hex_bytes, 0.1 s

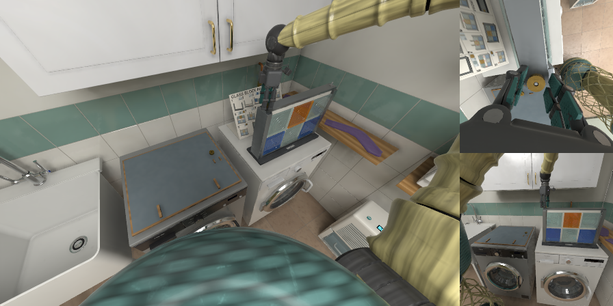R 164 364 629, 0 100 0, 5 0 -100, 42. Base. Head -8 48. Camera 1589, 0 75 67, 100 0 0

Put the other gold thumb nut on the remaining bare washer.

7D58127957FF7FE7ACA02800800800800800
